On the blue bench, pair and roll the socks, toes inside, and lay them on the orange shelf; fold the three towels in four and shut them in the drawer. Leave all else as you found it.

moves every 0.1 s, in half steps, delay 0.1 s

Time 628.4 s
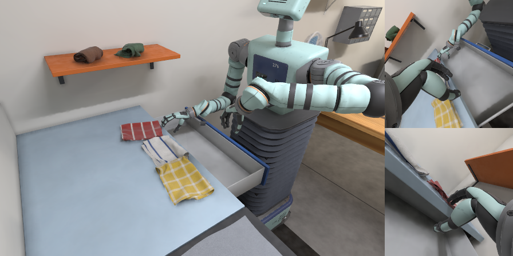C532 R476656494439576477429435473062t513502605i518575606m503576605e560648572 L539611426500600500557500418036t513485604i518436606m503436605e619559383

R498500499497500508500t500505500i500496500m500495500
R497500501497500508500t500503500i500496500m500495500
R497500501497500508500t500504500i500496500m500495500e493498507
R497500501497500508500t500503500i500496500m500496500
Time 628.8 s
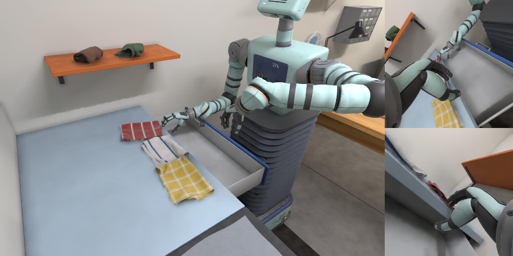C532 R475655494434572476433430475051t513506605i518570605m503569605e560648572 L539611426500600500557500418036t513485604i518436606m503436605e618559383

R498500499497500508500t500506500i500495500m500495500
R500500500497500508500t500504500i500495500
R499500502497500508500t500506500i500495500m500495500
R497498501i500496500
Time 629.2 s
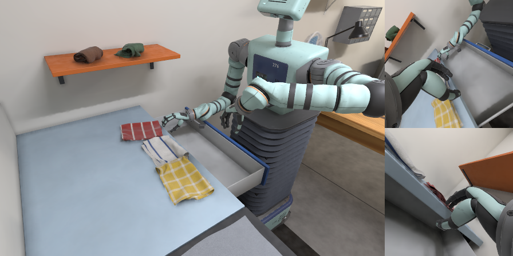C532 R474655494431568474437426476042t513511605i517565606m503565605e561648572 L539611426500600500557500418036t513485604i518436606m503436605e618559383

R497498501499500502500t500504500i500495500m500495500
R499498502t500504500
R500496500t500504500i500495500m500495500
R500496500t500505500
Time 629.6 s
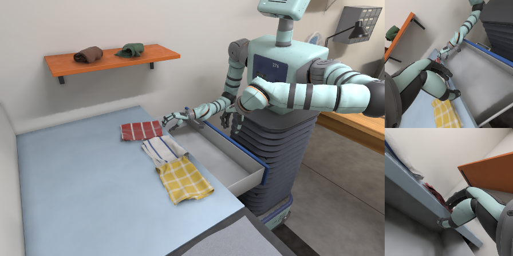C532 R474654494431567474437426477032t513516605i517560606m504560605e560648572 L539611426500600500557500418036t513485604i518436606m503436605e618559383

R500496500t500505500i500495500m500495500
R499496502t500506500
R499498502t500505500i500495500m500495500
R500498500t500506500
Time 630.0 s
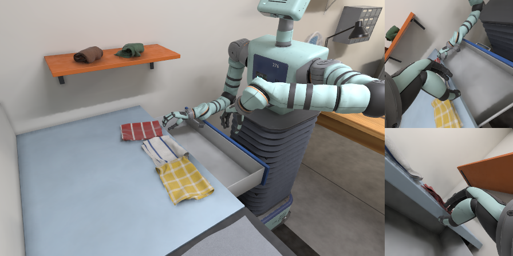C532 R473653493431567474437426477021t513521605i517555606m504555605e560648572 L539611426500600500557500418036t513485604i518436606m503436605e618559383

R500496500t500505500i500495500m500495500
Rt500506500
R499498502t500505499i500496499
Rt500510497i500493498m500496499
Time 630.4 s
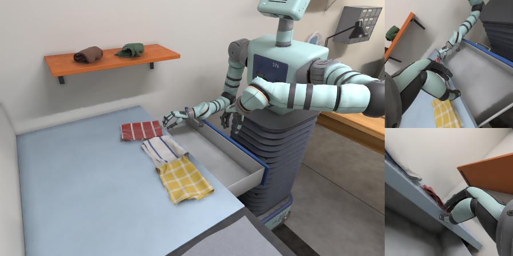C532 R473652493431567474437426477010t513528605i517550605m504550605e559648572 L539611426500600500557500418036t513485604i518436606m503436605e618559383

Rt500502500i500498500m500499500
Rt500505498i500497499m500498499
Rt500498501i500501501m500499500
Rt500501500i500499500
Rt501507498i500495498m500497499
Rt500502500i500498500m500497500
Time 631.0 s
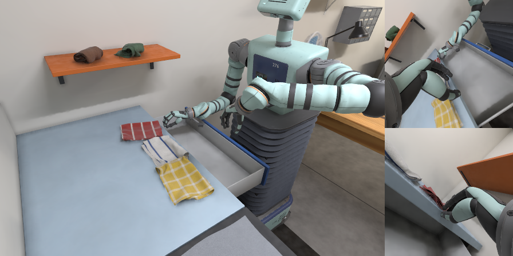C532 R473652493431567474437426477000t513533603i517545605m504547605e559648572 L539611426500600500557500418036t513485604i518436606m503436605e618559383

Rt499501501i500497501m500496501
Rt499500501i500498501m500497501
Rt500502501i500497500m500497500
Rt500502499i500496499m500499499
